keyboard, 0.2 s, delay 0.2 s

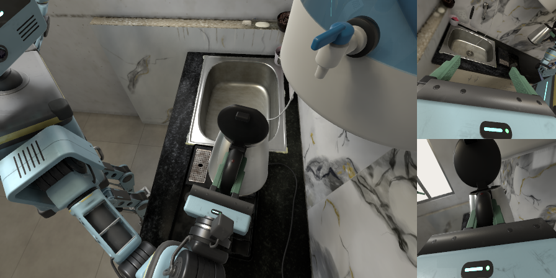R 28 406 185, 34 -3 94, 94 0 -34, 21. L -460 412 959, 83 45 -33, -23 -27 -93, 110. Camera 926, -5 86 50, 100 6 0

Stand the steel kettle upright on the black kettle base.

R> d2 f44 w20 i1 q2 x21
